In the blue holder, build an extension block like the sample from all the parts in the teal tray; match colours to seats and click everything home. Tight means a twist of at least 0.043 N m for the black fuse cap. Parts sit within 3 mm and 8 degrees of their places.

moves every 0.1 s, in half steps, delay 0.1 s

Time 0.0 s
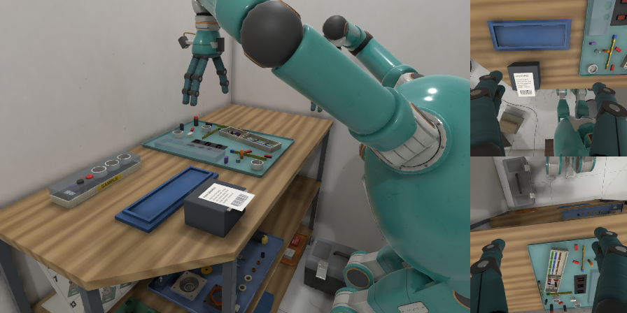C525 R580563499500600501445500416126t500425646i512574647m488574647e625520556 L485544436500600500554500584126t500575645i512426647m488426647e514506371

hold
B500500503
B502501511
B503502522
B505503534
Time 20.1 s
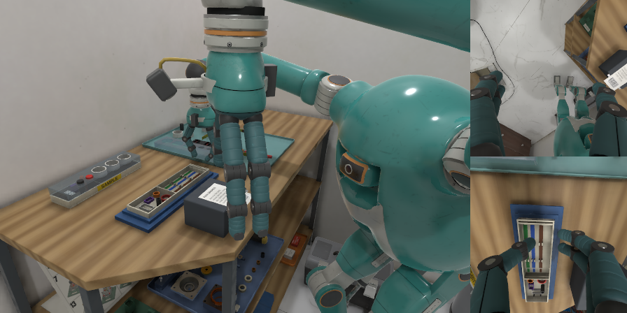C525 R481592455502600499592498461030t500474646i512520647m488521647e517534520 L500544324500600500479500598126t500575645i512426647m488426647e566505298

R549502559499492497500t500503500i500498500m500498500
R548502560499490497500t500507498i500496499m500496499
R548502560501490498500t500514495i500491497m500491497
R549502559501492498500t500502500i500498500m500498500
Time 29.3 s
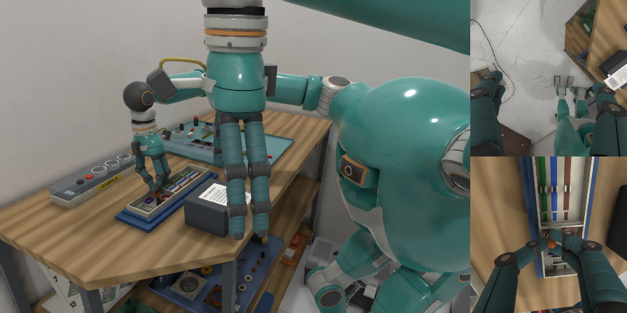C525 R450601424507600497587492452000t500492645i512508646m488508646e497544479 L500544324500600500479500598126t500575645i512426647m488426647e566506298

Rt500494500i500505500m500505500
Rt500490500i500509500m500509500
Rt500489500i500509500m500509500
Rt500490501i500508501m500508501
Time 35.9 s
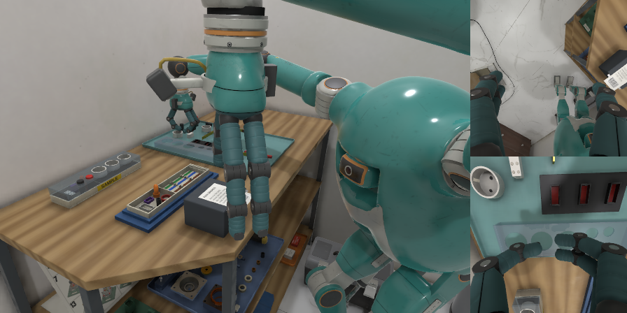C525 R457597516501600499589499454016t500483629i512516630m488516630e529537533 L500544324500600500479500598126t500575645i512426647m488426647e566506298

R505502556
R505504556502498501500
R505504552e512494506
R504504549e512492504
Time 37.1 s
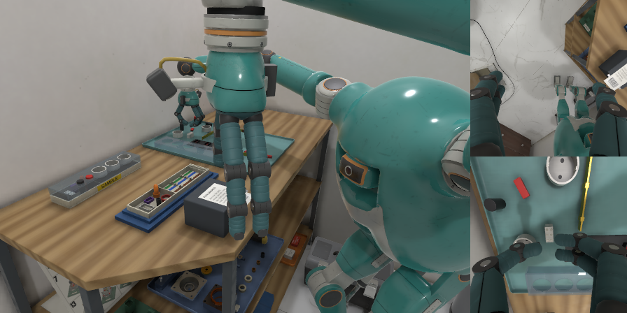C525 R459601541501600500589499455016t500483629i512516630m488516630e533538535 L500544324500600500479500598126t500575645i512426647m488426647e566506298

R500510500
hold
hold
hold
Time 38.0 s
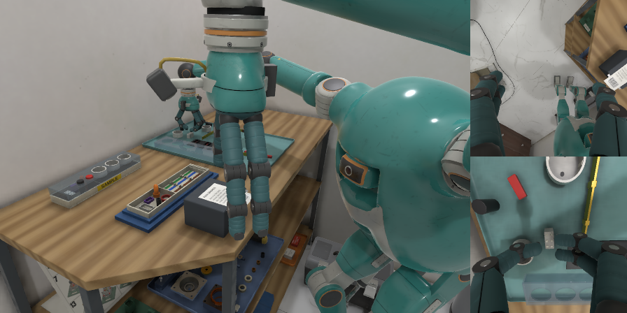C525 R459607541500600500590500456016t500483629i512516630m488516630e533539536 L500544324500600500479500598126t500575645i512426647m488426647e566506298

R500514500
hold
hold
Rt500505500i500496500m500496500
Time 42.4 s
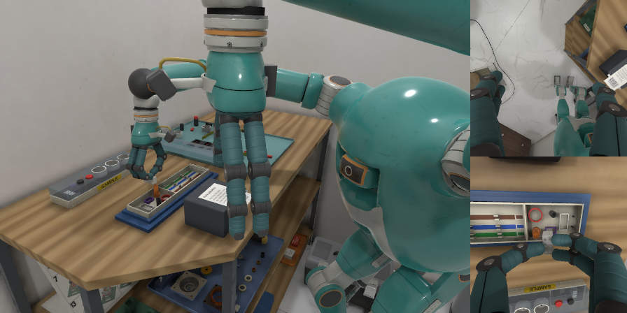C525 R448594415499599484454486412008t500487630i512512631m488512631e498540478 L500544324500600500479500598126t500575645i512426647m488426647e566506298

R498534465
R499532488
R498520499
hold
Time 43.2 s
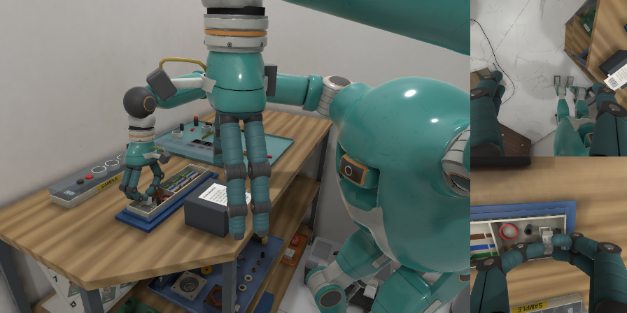C525 R447602408499599485452486413008t500487630i512512631m488512631e497543473 L500544324500600500479500598126t500575645i512426647m488426647e566506298

R504510500501500498500
R502506501501500498500
R499506502
R498506504
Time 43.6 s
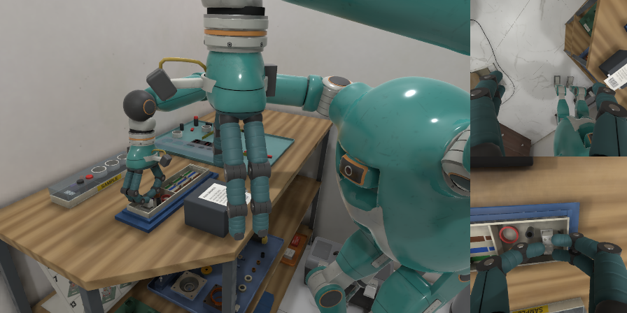C525 R448604408501599485452487413008t500487630i512512631m488512631e497545473 L500544324500600500479500598126t500575645i512426647m488426647e566506298

R497504505
R498504504502500501500
R500504500509500500500
R500504496516500499500
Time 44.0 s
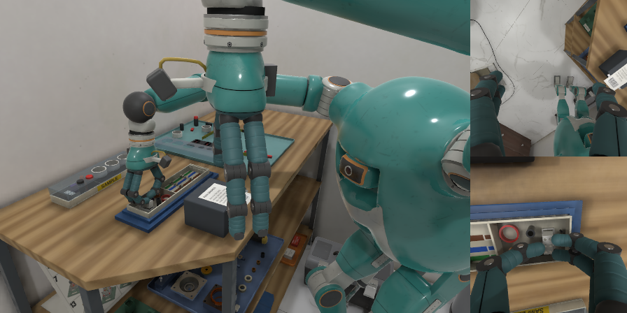C525 R448605409501599488452490413008t500487630i512512631m488512630e497545472 L500544324500600500479500598126t500575645i512426647m488426647e566506298

R501504494521500499500
R501504494521500499500
R500500496
R501500498504500500500
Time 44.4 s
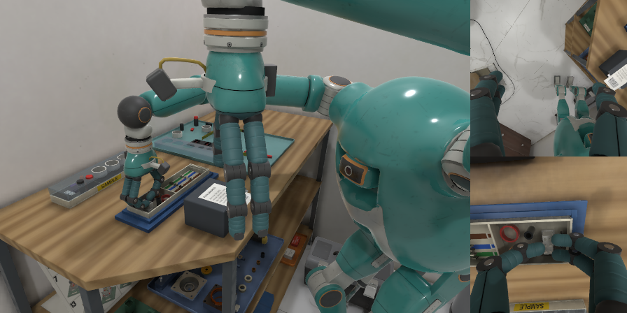C525 R448605408501600500452501412008t500487630i512512631m488512631e497544464 L500544324500600500479500598126t500575645i512426647m488426647e566506298

hold
R500500500
hold
R500502500
R500506500t500508495i500494497m500494497
Rt500503498i500498499m500498499
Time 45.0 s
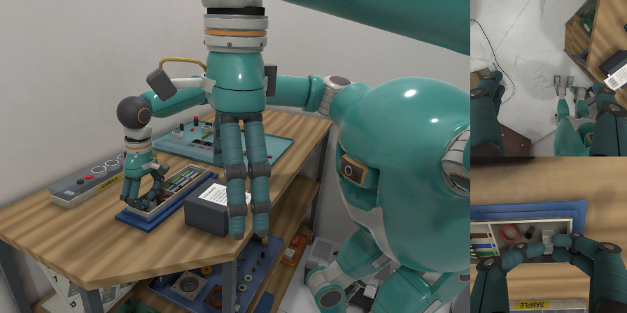C525 R448605408501600501452502412008t500487630i512512631m488512631e497544463 L500544324500600500479500598126t500575645i512426647m488426647e566506298

Rt500499500i500501500m500501500
Rt500498500i500502500m500502500
Rt500496500i500504500m500504500
Rt500496500
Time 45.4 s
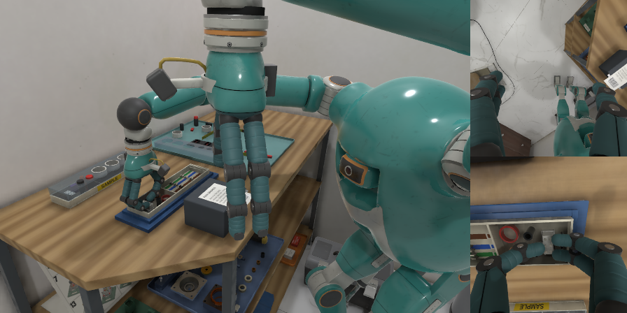C525 R448606408501600501452502412009t500486630i512512631m488512631e497545463 L500544324500600500479500598126t500575645i512426647m488426647e566506298

hold
Rt500499500
hold
hold
R500482500e500484496
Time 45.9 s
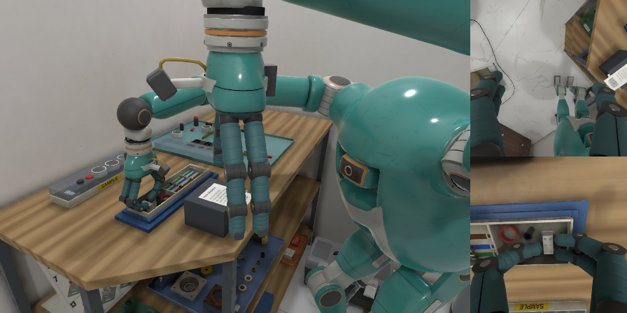C525 R448606408501600501452501412016t500482630i512516631m488516631e497545463 L500544324500600500479500598126t500575645i512426647m488426647e566506298

R500462504t500501500i500499500
R503452524500502500500t500504499i500498499m500498499
R509458552501506498500t500501500i500499500m500499500
R514472577500514500500t500501500
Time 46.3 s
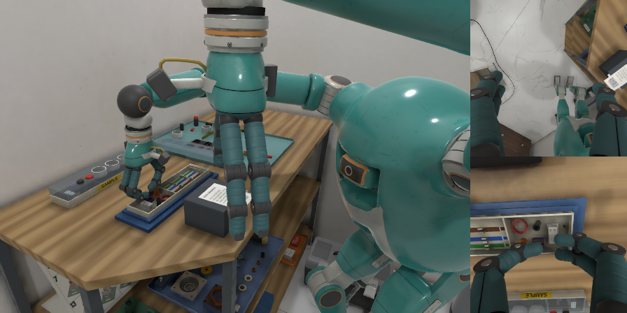C525 R449597414501600501451502413013t500485629i512514630m488515630e497539469 L500544324500600500479500598126t500575645i512426647m488426647e566506298

R520486593500524500500e511480602
R520496598498530499500e517484599
R518500592498534499500e520490589
R518502592501536498500e525492583
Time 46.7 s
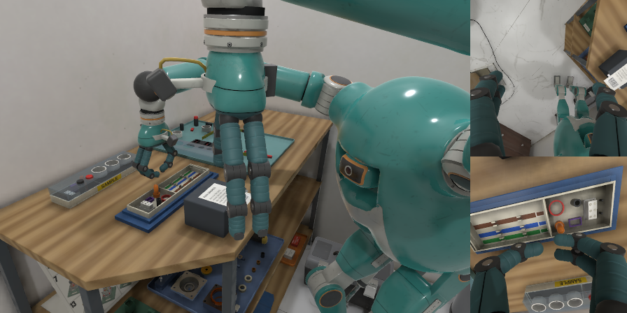C525 R452596431501600500436501423013t500484630i512515631m488515631e499536485 L500544324500600500479500598126t500575645i512426647m488426647e566506298

R519502591500536500500
R519504591500534500500
R517502590500534500500
R517502590501536498500
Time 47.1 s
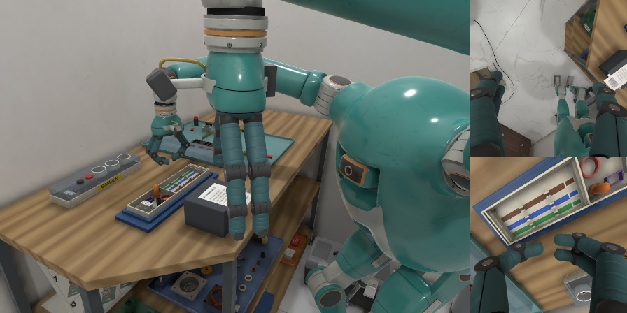C525 R456596451501600500418501443013t500484630i512515631m488515631e506535503 L500544324500600500479500598126t500575645i512426647m488426647e566506298

R517502590501536498500
R517502590500534500500e542492558
R518504592502534501500e546490555
R519502591502536501500e549496554
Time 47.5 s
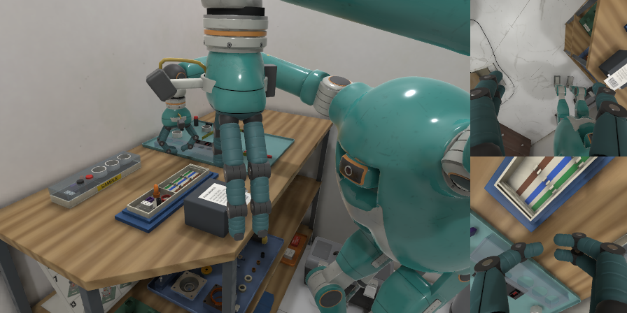C525 R460597470501600500406501466013t500484630i512515631m488515631e515534517 L500544324500600500479500598126t500575645i512426647m488426647e566506298

R517502590500536500500e549496550
R517502590500536500500
R517504590500534500500
R519504591500534500500
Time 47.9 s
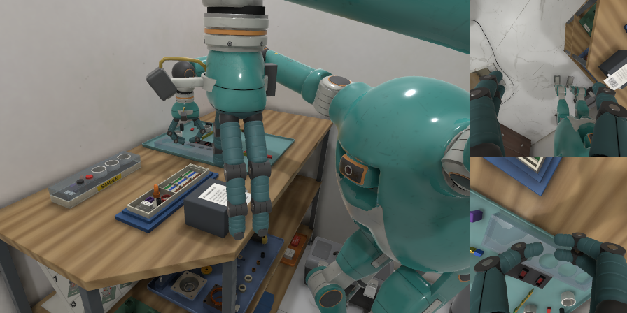C525 R465598492500600499400500496013t500484630i512515631m488515631e528533531 L500544324500600500479500598126t500575645i512426647m488426647e566506298

R518502592502536501500
R517502590502536501500
R517502590500534500500
R519502591500534500500
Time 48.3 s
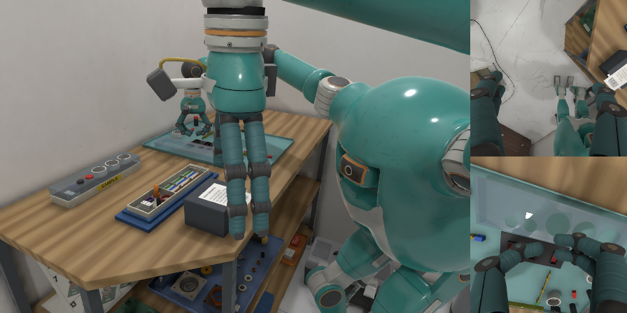C525 R469598512500600499403500522013t500484630i512515631m488515631e538533537 L500544324500600500479500598126t500575645i512426647m488426647e566506298

R518504592503534499500
R519504591503530499500
R518504588500524500500
R514508577500516500500
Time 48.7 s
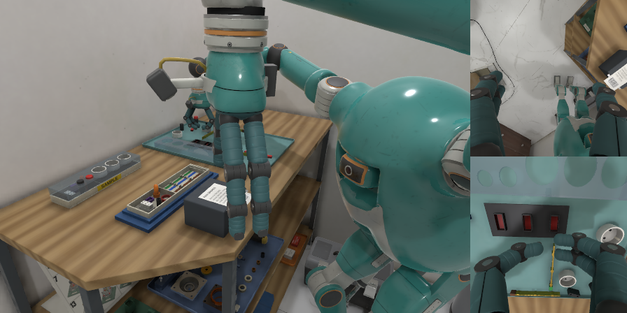C525 R472599529500600500409500542013t500484630i512515631m488515631e544532540 L500544324500600500479500598126t500575645i512426647m488426647e566506298

R511516562502508501500
R506522537502504501500
R505526516
R501518503
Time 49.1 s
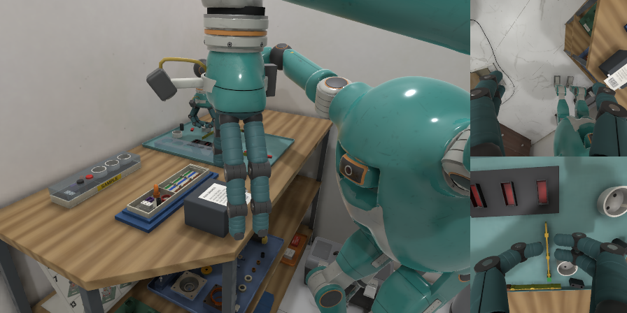C525 R474603540500600500412500547013t500484630i512515631m488515631e548532542 L500544324500600500479500598126t500575645i512426647m488426647e566506298

hold
R500500500
hold
R500502500
R502514496
R505526494
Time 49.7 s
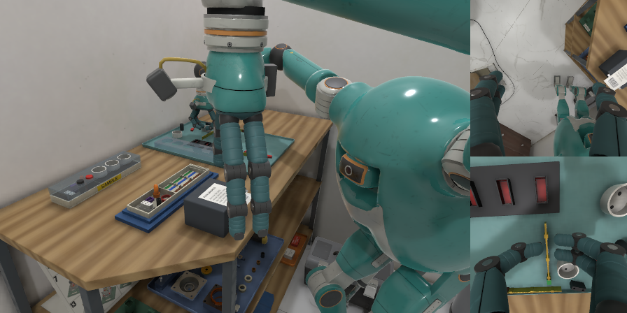C525 R474605540500600500412499547013t500484630i512515631m488515631e547533542 L500544324500600500479500598126t500575645i512426647m488426647e566506298

R505528496
R504524497498500499500
R501520498
R500514500
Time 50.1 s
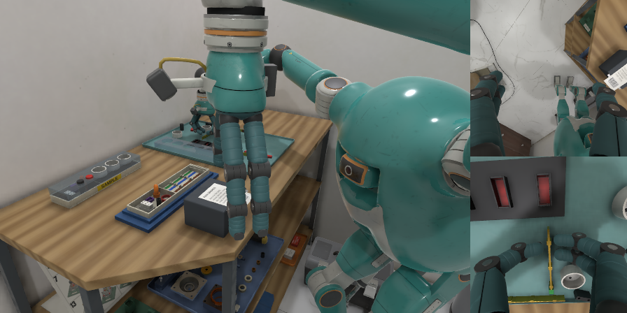C525 R475610540500600500412500547013t500484630i512515631m488515631e547533542 L500544324500600500479500598126t500575645i512426647m488426647e566506298

hold
hold
Rt500504500i500496500m500496500
Rt500505500i500495500m500495500
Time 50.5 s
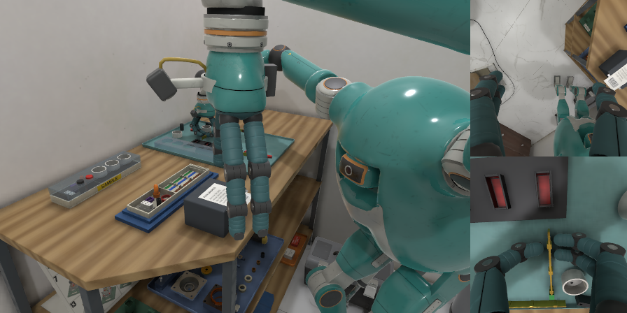C525 R475612540500600500412500547013t500484630i512515631m488515631e546533542 L500544324500600500479500598126t500575645i512426647m488426647e566506298

Ri500495500m500495500
Rt500504500i500495500m500495500
Rt500504500i500495500m500495500
Ri500495500m500495500
